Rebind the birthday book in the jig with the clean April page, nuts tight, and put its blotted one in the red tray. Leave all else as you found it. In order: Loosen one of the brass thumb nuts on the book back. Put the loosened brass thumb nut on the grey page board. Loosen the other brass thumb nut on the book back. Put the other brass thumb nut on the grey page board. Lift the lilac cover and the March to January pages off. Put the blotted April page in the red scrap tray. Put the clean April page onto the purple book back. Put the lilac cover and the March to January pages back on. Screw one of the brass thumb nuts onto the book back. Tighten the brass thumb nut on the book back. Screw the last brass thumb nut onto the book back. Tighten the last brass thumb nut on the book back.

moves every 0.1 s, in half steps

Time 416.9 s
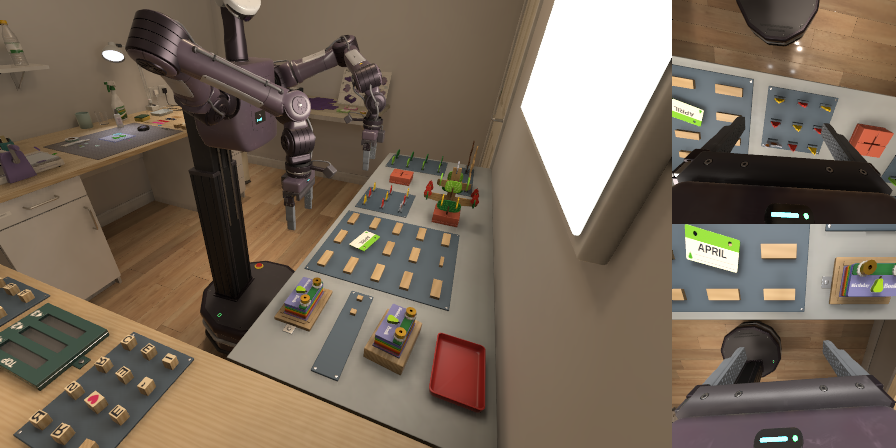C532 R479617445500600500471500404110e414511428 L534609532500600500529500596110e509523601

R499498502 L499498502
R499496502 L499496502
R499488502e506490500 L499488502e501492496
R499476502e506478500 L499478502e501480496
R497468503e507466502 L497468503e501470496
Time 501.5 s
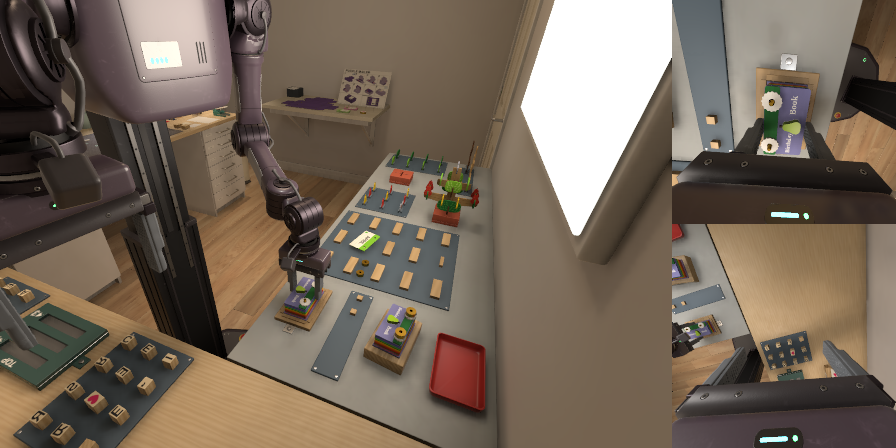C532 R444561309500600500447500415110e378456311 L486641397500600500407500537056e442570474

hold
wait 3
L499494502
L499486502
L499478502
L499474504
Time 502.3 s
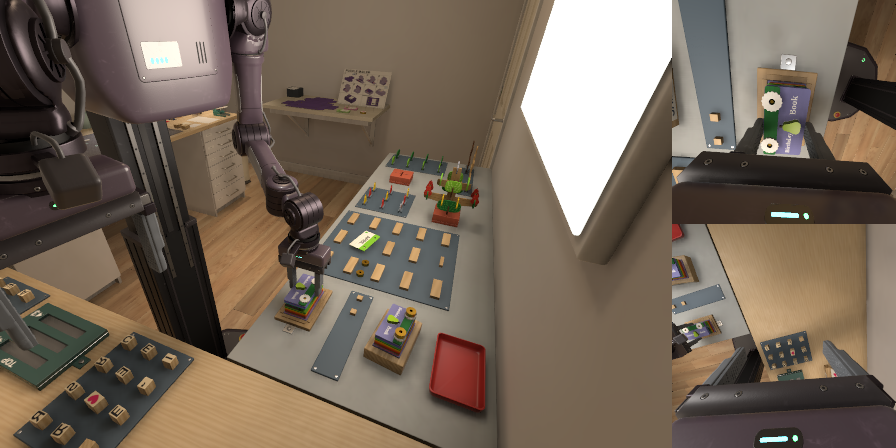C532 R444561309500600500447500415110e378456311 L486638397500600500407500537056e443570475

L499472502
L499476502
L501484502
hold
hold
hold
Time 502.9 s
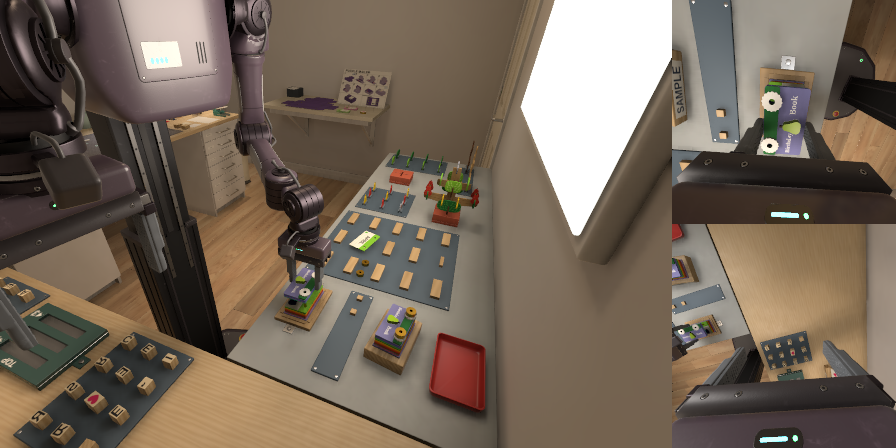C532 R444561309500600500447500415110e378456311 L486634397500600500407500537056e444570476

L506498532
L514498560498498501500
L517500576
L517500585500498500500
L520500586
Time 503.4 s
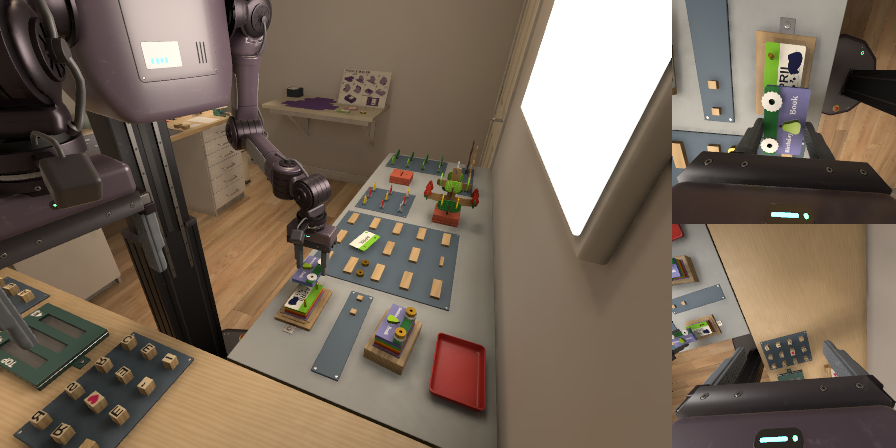C532 R444561309500600500447500415110e378456311 L490634412500600499407500536056e435568484

L521500583502498499500
L519500584
L519500584500498500500
L521504582
L518508572
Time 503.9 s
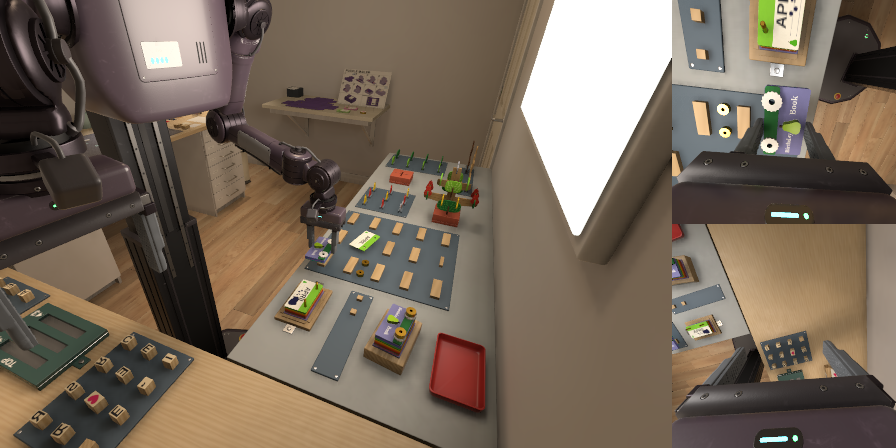C532 R444561309500600500447500415110e378456311 L496634435500600499406500534056e422564485

L509518550
L504526528e497498497
L504532513e507502502
L502532506e507504496
L498532501e506504492
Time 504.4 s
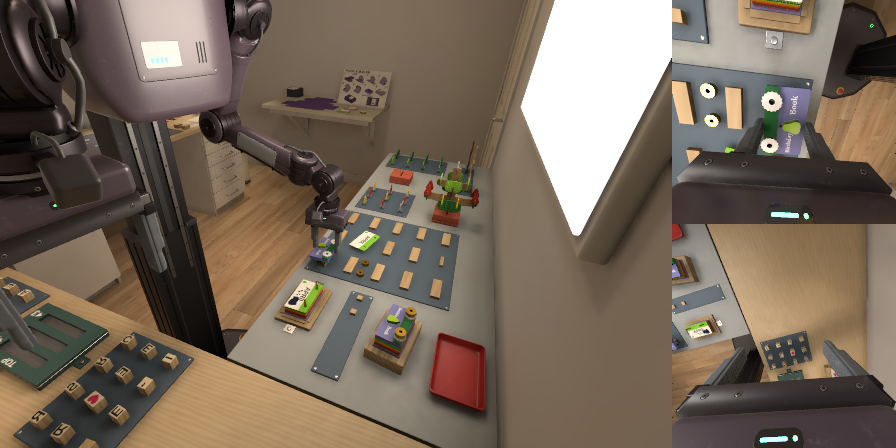C532 R444561309500600500447500415110e378456311 L497642442500600500406500534056e420564483

L498530501e506504494
L499516502
L501504502
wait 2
L499500502
L499502502500498500500
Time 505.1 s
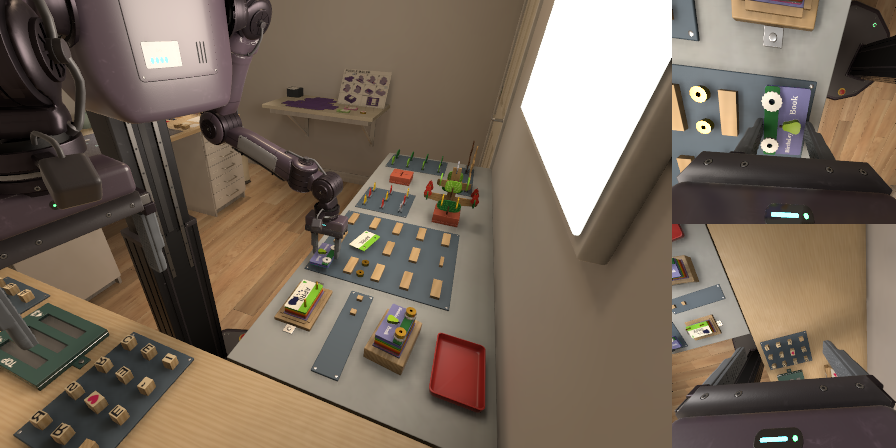C532 R444561309500600500447500415110e378456311 L497646442500600500406500534056e421564482

L499504502
L501502502499500498510
L501500502
L499500502500500500500
hold
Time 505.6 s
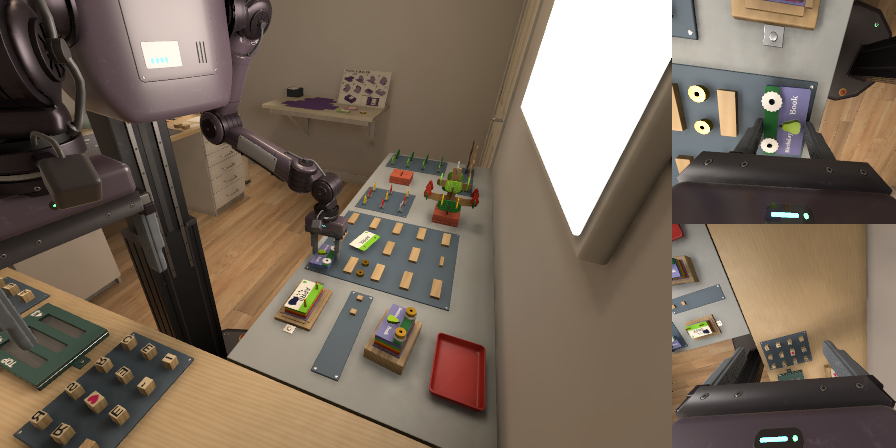C532 R444561309500600500447500415110e378456311 L497647442500600500406500534064e421564482

hold
hold
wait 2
L501474502
L499450498
L493444485
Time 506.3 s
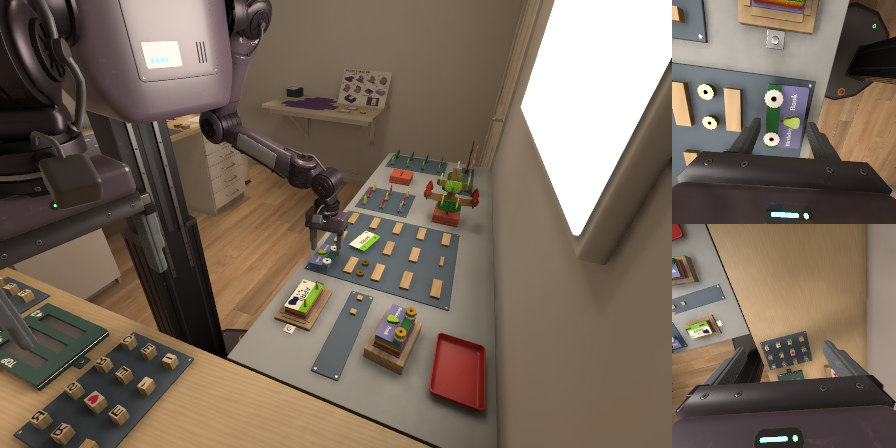C532 R444561309500600500447500415110e378456311 L497643442500600500406500534066e420564483

L488448466
L483468438500502500500
L479490417500502500503
L476500407500502500500
L475500405
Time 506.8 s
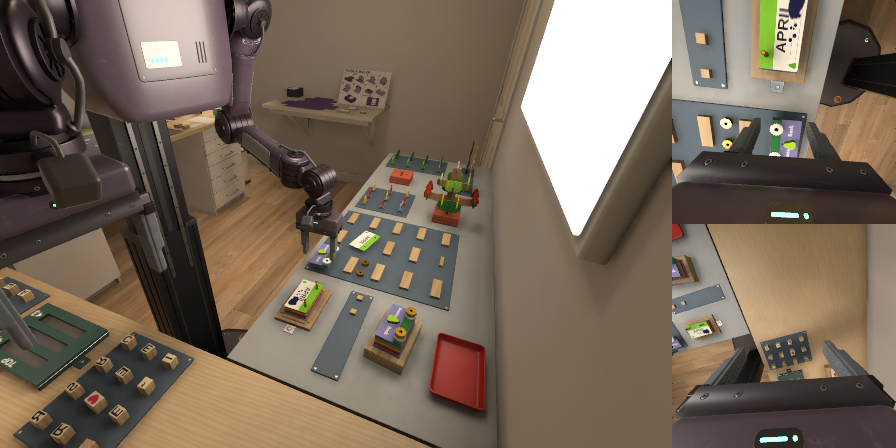C532 R444561309500600500447500415110e378456311 L493634426500600500406500535066e430566487

L476498407498502501500
L474498410498502501504
L476500413498502501500
L479504425
L485514452
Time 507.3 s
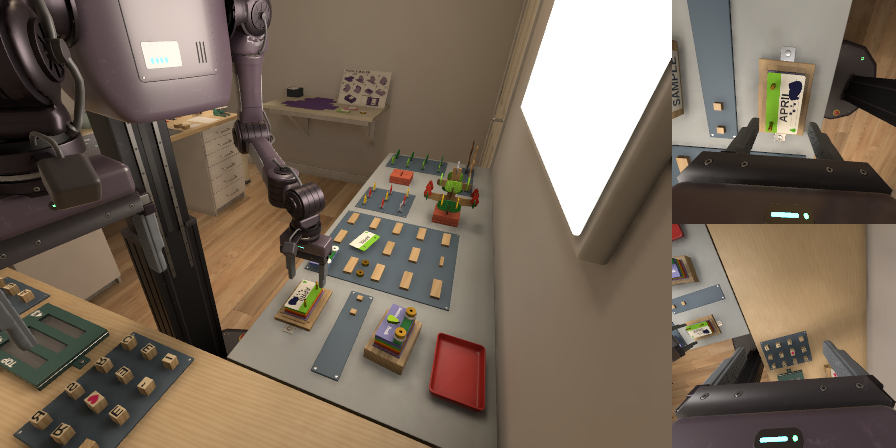C532 R444561309500600500447500415110e378456311 L487634400500600500407500536070e443570477

L494526479
L499532496
L499530502
L499518502
hold
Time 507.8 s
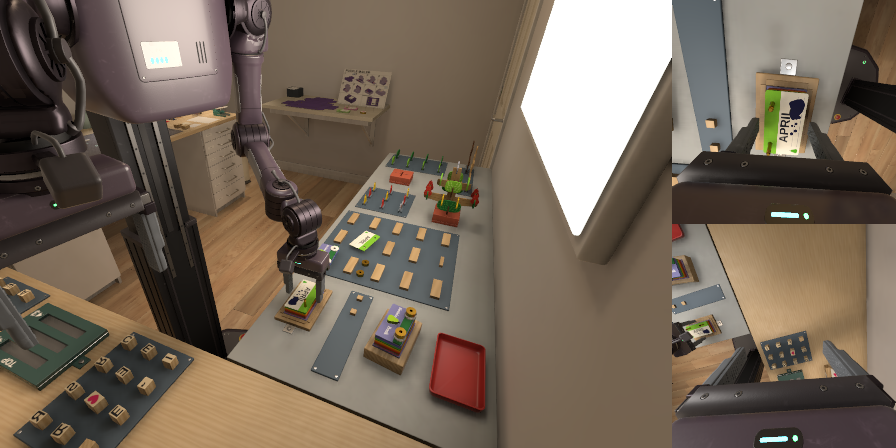C532 R444561309500600500447500415110e378456311 L486642395500600500407500536070e442570473

hold
hold
L499498504500500500483
hold
hold
hold
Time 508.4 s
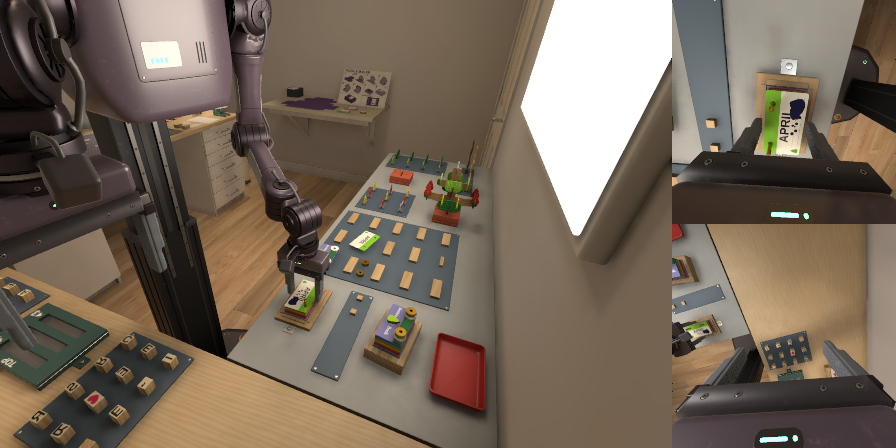C532 R444561309500600500447500415110e378456311 L486642395500600500407500537056e442570473

hold
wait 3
L499494502
L499490502
L499484502
L499480502
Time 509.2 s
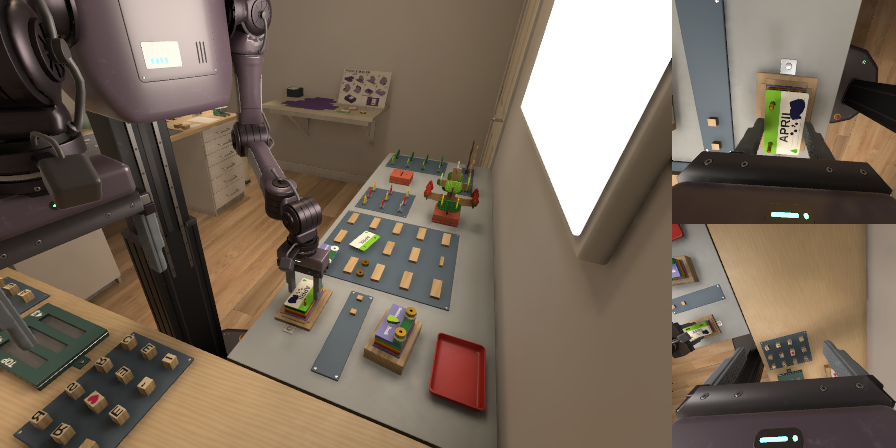C532 R444561309500600500447500415110e378456311 L486640395500600500407500536056e443570474

L499478502
L499478502
L501478502
L501480502
L501488502
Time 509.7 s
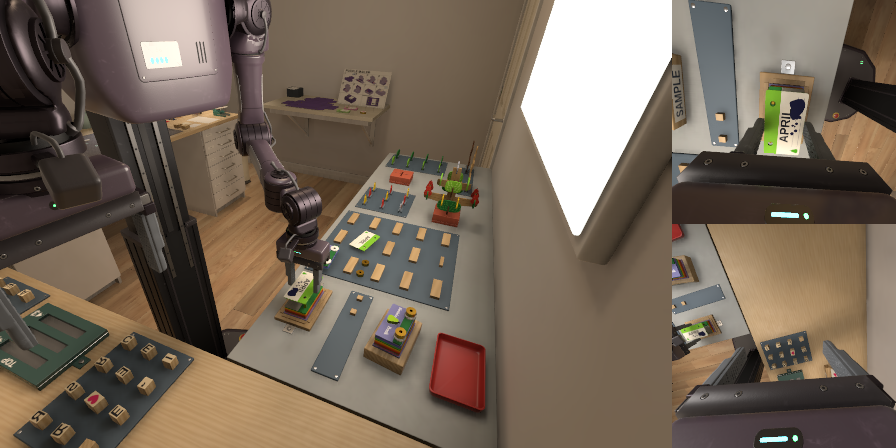C532 R444561309500600500447500415110e378456311 L485635395500600500407500537056e444570475

hold
hold
L521484513500496500500
L543468524500490500500
L564460533500484500500
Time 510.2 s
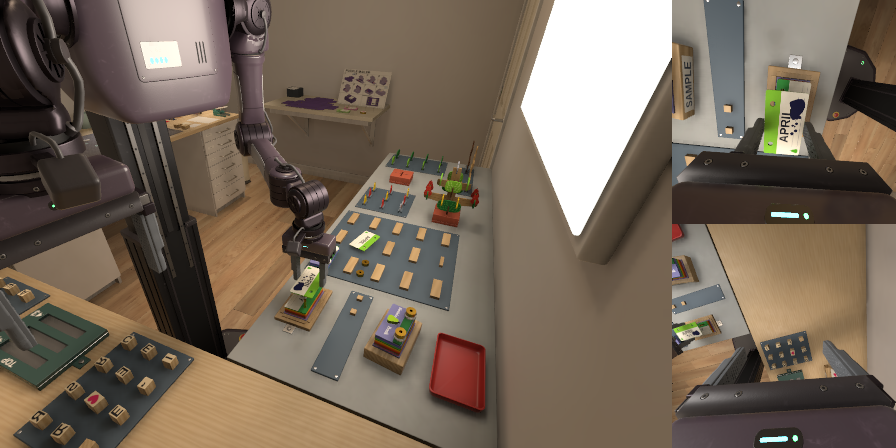C532 R444561309500600500447500415110e378456311 L490630397500600500406500533056e444570475

L577460541500482500500
L587470545500480500500
L592484547500478500500
L592494547500478500500
L594496547500476500500
